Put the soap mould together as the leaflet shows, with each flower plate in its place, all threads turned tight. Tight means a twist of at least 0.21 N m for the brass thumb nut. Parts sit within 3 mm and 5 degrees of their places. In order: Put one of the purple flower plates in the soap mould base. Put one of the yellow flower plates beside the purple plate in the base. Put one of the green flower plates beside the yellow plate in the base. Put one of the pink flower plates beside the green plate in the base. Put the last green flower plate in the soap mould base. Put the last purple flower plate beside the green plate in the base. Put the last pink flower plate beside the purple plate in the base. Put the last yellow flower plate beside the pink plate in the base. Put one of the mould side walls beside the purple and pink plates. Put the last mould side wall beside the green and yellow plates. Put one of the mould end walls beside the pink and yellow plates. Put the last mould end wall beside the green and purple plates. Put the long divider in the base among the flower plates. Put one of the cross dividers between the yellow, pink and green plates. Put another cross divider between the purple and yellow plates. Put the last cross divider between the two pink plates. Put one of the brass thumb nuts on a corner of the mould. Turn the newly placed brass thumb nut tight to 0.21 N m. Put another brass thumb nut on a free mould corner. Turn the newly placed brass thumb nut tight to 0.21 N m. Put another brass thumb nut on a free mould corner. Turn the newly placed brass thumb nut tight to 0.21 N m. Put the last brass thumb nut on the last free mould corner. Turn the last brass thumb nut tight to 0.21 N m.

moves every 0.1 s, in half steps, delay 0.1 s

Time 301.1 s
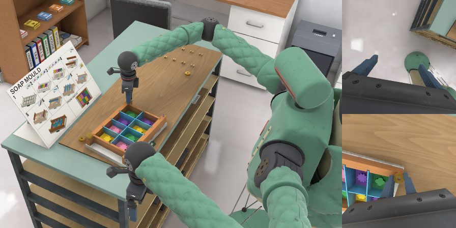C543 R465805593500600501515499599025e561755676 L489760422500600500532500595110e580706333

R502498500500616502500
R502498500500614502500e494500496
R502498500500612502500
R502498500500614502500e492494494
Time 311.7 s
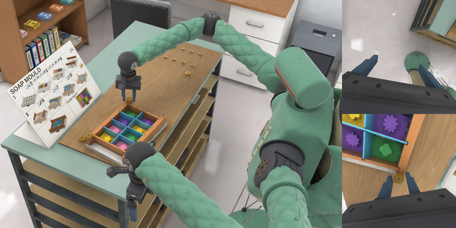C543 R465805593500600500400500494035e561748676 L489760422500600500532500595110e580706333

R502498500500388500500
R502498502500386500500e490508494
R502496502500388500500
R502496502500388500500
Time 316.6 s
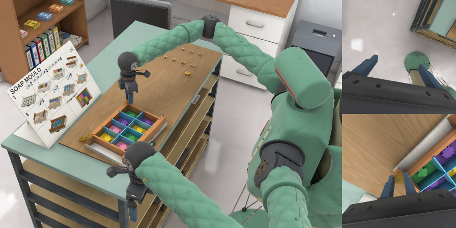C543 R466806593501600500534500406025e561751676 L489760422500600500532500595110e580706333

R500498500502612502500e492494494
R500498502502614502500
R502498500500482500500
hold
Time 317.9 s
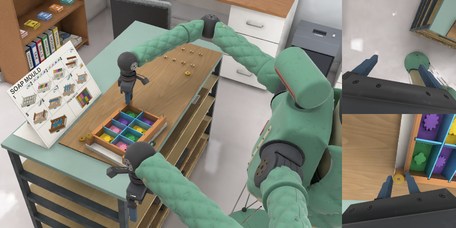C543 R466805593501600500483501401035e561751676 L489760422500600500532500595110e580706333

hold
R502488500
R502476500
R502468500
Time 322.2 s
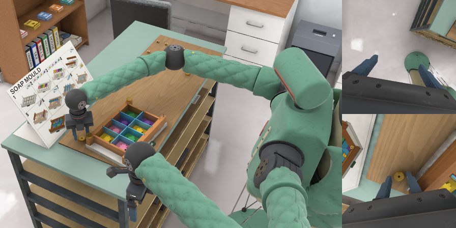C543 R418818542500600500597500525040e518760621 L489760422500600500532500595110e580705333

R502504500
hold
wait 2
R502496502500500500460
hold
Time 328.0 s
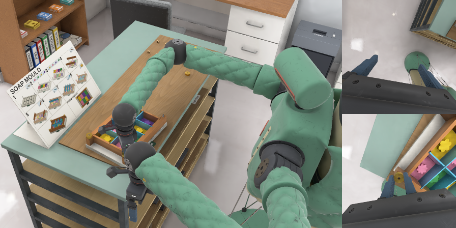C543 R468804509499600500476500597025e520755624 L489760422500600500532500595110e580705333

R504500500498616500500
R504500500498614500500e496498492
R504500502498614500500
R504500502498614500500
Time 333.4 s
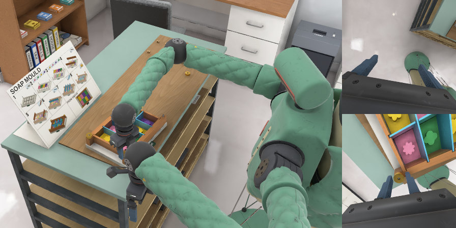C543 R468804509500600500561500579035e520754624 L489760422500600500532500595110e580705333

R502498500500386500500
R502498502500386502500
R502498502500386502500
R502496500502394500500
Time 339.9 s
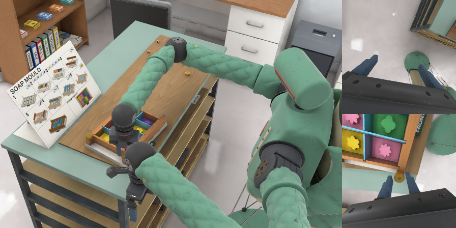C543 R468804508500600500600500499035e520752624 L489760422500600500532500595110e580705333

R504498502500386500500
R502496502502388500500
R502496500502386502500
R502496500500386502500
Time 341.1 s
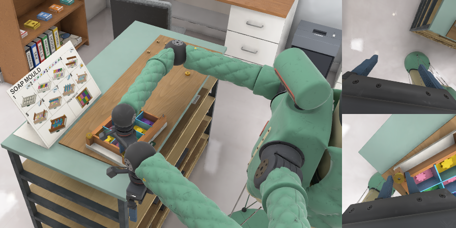C543 R468804508500600499432500573027e520756624 L489760422500600500532500595110e580706333

R502498500500474502500
hold
hold
R502498502500508500500
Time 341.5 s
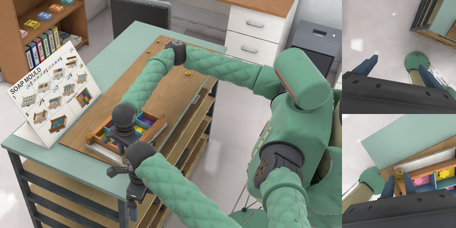C543 R468804508499600499421500561025e520756624 L489760422500600500532500595110e580706333

R502498502500546500500
R502498502500586500500
R502498502500608500500
R502498500498612500500
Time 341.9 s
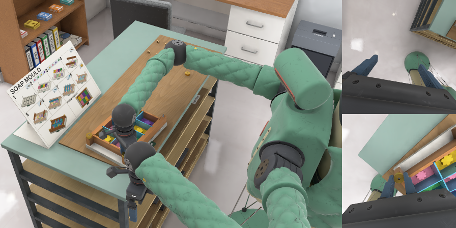C543 R468804508499600500451500587025e520756624 L489760422500600500532500595110e580706333

R502498500498614500500
R502498500498612500500
R502498500498612500500
R502498500498614500500e498496496
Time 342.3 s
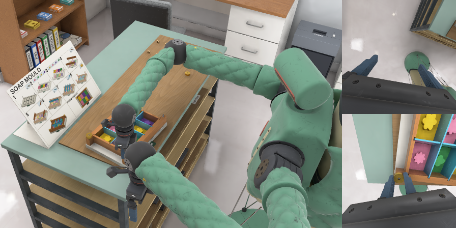C543 R468804509500600500528500596025e520755624 L489760422500600500532500595110e580706333

R502498500498614500500
R502498500498612502500
R502498500498614502500
R502498500498612502500
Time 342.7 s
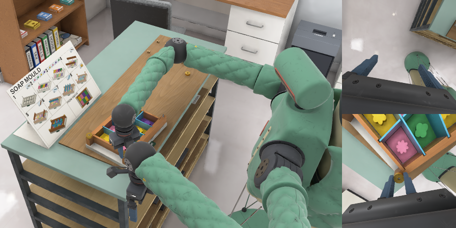C543 R468804509500600500589500545025e520753624 L489760422500600500532500595110e580705333

R502498500498614502500
R502498500498614502500
R502498500498612502500
R502498500498612502500e498492494
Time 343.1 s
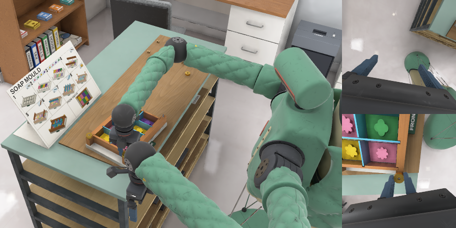C543 R468804509500600500594500467025e520752624 L489760422500600500532500595110e580705333

R502498500498616502500
R500498500498614502500
R500498500498616502500
R500498500498614502500
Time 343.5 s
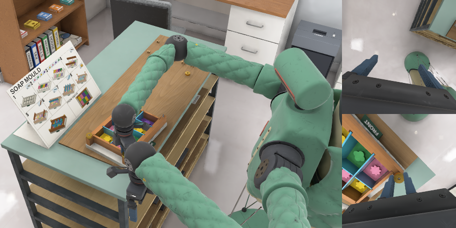C543 R469804509500600500541500409025e520750624 L489760422500600500532500595110e580706333

R500498500498614502500
R500498500498612500500
R500498500498612500500
R500498500498614502500
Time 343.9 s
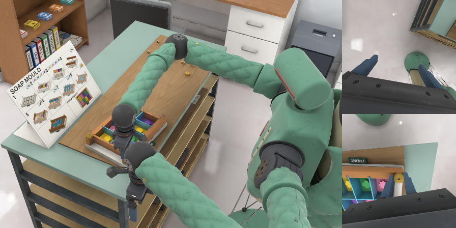C543 R469805508500600500462500408025e520748624 L489760422500600500532500595110e580706333

R500498500498614502500
R502498502498612502500
R502498502498604502500e498488494
R502498502498592502510
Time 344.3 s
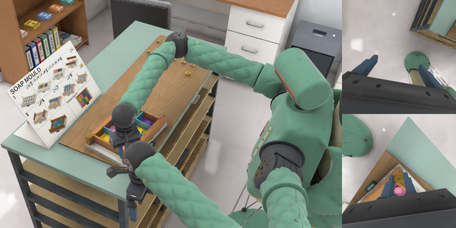C543 R468805508500600500407500463025e521746624 L489760422500600500532500595110e579706333

R502498502498570502500
R502498502498546500500
R502496500500526500500
R502496500500510500500
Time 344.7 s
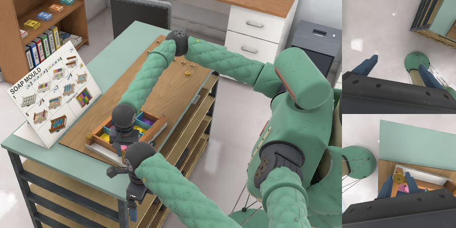C543 R468805509500600499400500507035e521743624 L489760422500600500532500595110e579705333

hold
hold
R502496502500500502500
hold
hold
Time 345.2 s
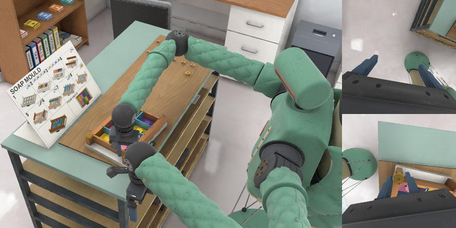C543 R468805508499600500400499510035e521743624 L489760422500600500532500595110e580705333

R504498500500456500500
R504498500500410500500
R502498500502386500500
R502496502502386500500
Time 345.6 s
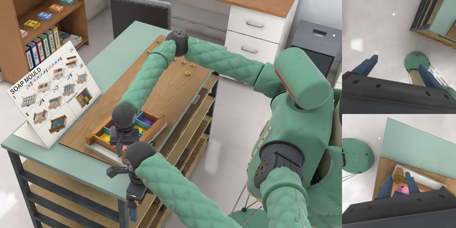C543 R468805508499600499402499480035e521744624 L489760422500600500532500595110e580705333

R502498502502386500500
R502498502500386500500
R502496500500386500500
R504496500500384502500
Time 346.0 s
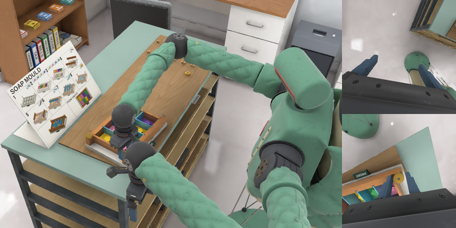C543 R468805509500600500446500416035e520747624 L489760422500600500532500595110e580705333

R504498500500384502500
R502498502500386500500
R502496502502386500500
R502496502502386502500
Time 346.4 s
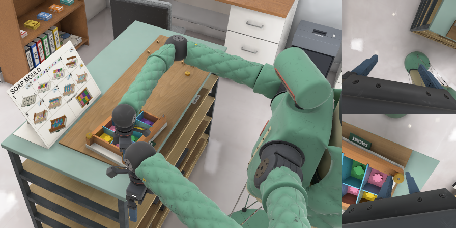C543 R468805508500600499525500403035e520750624 L489760422500600500532500595110e580705333

R502496500500388502500
R502496500500388500500
R504498500502386500500
R504498502502386500500
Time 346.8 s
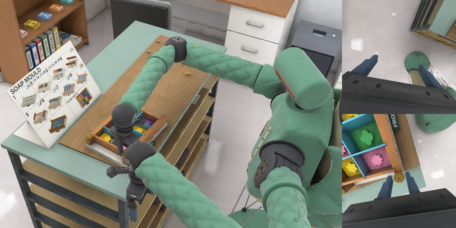C543 R468804508499600499587500451035e520752624 L489760422500600500532500595110e580705333

R504498502500384500500
R502496502500386500500
R502498500500388500500e496504492
R502496500502386500500
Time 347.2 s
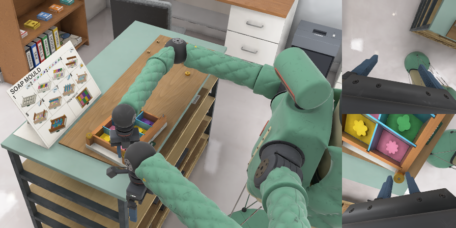C543 R468805509500600499596501529035e520754624 L489760422500600500532500595110e580705333

R502496502502386502500
R502496502500388500500
R502498502500388500500
R502498500500386500500
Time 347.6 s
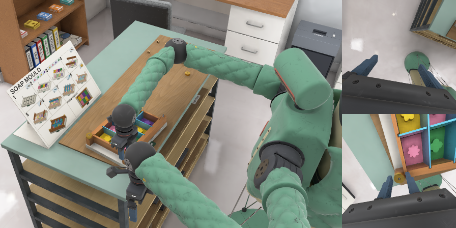C543 R468805509499600500544501590035e520754624 L489760422500600500532500595110e580706333

R504496500502384502500
R504496500502388502500
R502496500502396500500
R502498502500408500465
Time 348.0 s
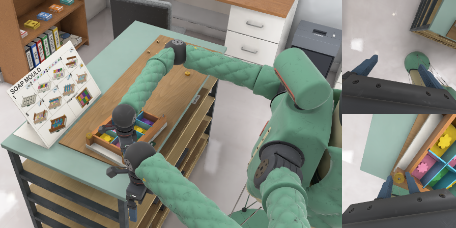C543 R468805508499600500466500594035e520756624 L489760422500600500532500595110e580706333

R502498502500432500500
R504498502500454500500
R502498502500474500500
hold
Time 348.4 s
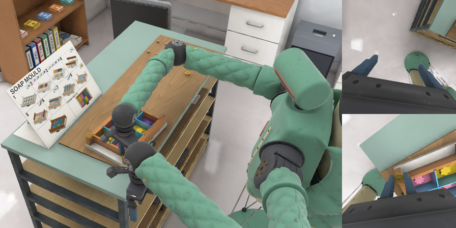C543 R468805508499600499424500565025e520757624 L489760422500600500532500595110e580706333

R502498502500498500500
hold
hold
R502498502500528500500
R502498502500572500500
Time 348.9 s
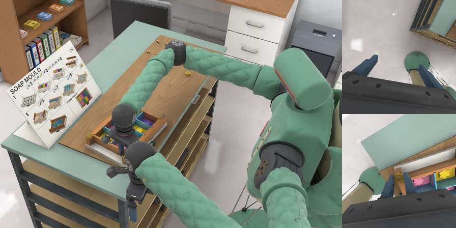C543 R468805508499600499421500561025e520757624 L489760422500600500532500595110e580706333

R502498502500604500500
R502498502500612500500
R502498502498612500500
R504498500498614500500e496496492
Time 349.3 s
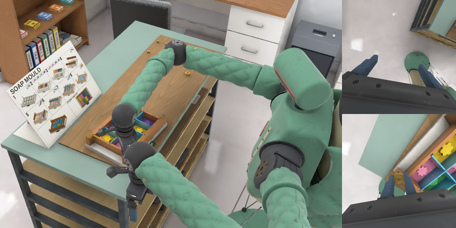C543 R468805508499600500471500596025e520756624 L489760422500600500532500595110e580706333

R504498500498614500500
R504498500498614500500
R502498500498616500500
R502498500498612500500
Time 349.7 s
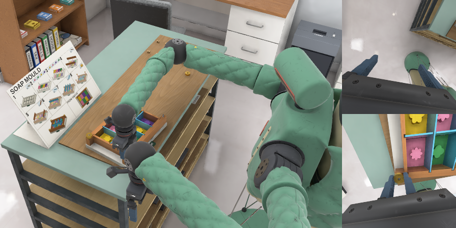C543 R468805509499600500550500587025e520754624 L489760422500600500532500595110e579705333

R502498500498614500500
R502498500498614502500
R502498500498614502500
R502498500498612502500e498496496
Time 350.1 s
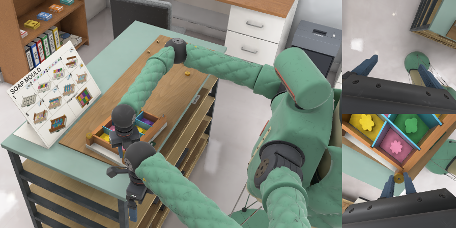C543 R468805509500600501597500524025e520753624 L489760422500600500532500595110e579705333

R502498500498614502500
R502498500498614502500
R502498500498612502500
R500498500498614502500
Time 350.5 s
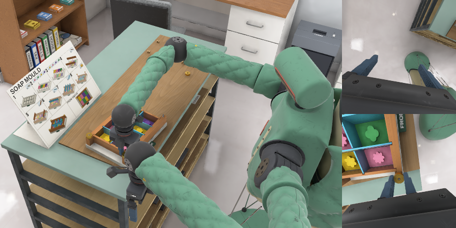C543 R469805509500600500585500447025e520752624 L489760422500600500532500595110e579705333

R500498500498616502500
R500498500498614502500e498492494
R500498500498614502500
R500498500498612502500
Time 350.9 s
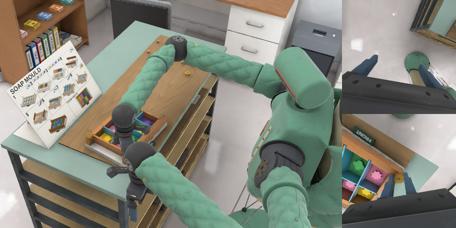C543 R469805509500600500519500402025e520750624 L489760422500600500532500595110e579705333

R500498500498614502500
R500498500498614502500
R500498502498614500500
R500498502498614502500
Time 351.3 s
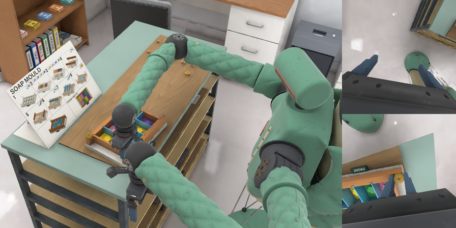C543 R469805508500600500442500418025e520747624 L489760422500600500532500595110e579705333

R500498502498610502500e498486492
R500498502498598502500
R502498502500578502510
R502498502500558502500
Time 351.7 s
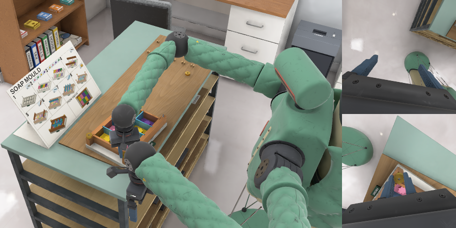C543 R468805508500600500402500480025e521744624 L489760422500600500532500595110e579705333

R502498502498536502500
hold
R502496500500504500500
R502496500
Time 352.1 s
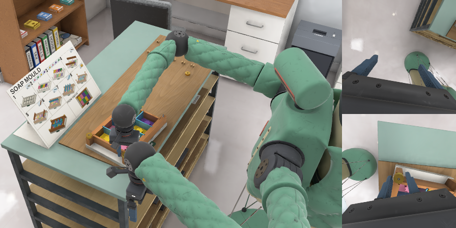C543 R468805509499600499400499510035e521743624 L489760422500600500532500595110e580705333

hold
hold
hold
R504496502500454500500
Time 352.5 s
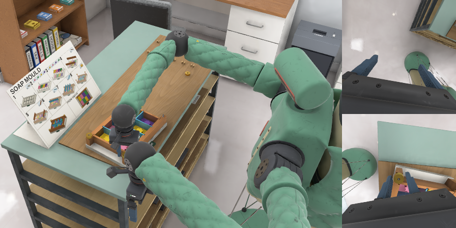C543 R468805508499600500400499510035e521743624 L489760422500600500532500595110e580705333

R504496502500410500500
R502498500500388500500
R502498500500390502500
R502498500502388502500
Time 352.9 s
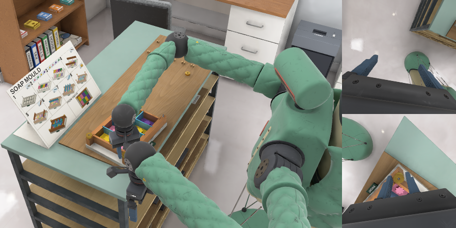C543 R468805508500600499412499452035e521745624 L489760422500600500532500595110e580705333

R502496502502384502500
R504496502502384500500
R504498502500388500500
R502498500500386500500
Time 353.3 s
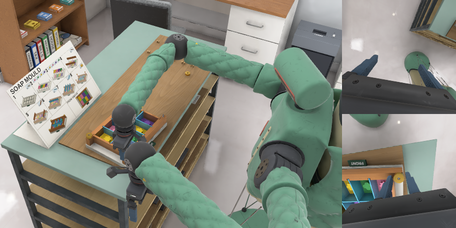C543 R468805508499600500475500403035e520748624 L489760422500600500532500595110e580705333

R502498502500388500500
R502496502502388500500
R502496502502388502500
R502496500500386502500
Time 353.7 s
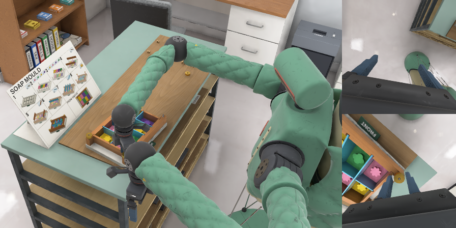C543 R468805509500600500553500415035e520751624 L489760422500600500532500595110e580705333

R504498500500388500500
R504498500500386500500
R502498500502388500500
R502498502502388500500
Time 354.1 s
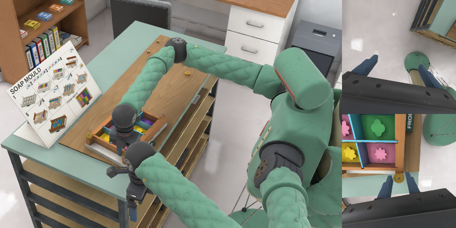C543 R468805508499600499598500480035e520753624 L489760422500600500532500595110e580705333

R502496502500388500500
R502496502500388500500e496504492
R502496500500388502500
R504496500500388502500
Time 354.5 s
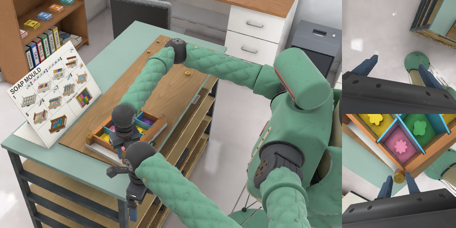C543 R468805509499600500582501557035e520754624 L489760422500600500532500595110e580705333

R504498502502388500500
R502498502502388500500
R502496500502384500500
R502496500500386500500
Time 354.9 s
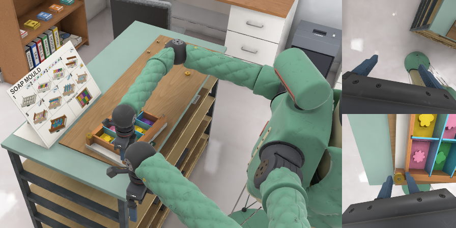C543 R468805508499600500516500599035e520755624 L489760422500600500532500595110e580706333

R502496500500386500500
R502498502500396500500
R504498502502410502493
R504498502502430502500
